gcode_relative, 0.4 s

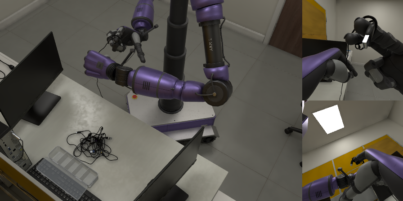R 345 255 1129, 4 100 7, 73 -7 68, 168, tips 26 -18 216, 42 185 218, 10 184 219, -17 70 115, -37 68 105. L 508 167 1010, -4 -75 -66, -90 31 -30, 0, tips 13 -86 213, 33 -80 217, 11 -80 109, -18 -75 98, -39 -73 89. Camera 471 1529 2286, -12 -62 -78, -98 17 2

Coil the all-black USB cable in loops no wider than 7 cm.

T1 M100 (index) -0.7 -1.2 0.7
T1 M100 (middle) 0.9 -1.0 0.1
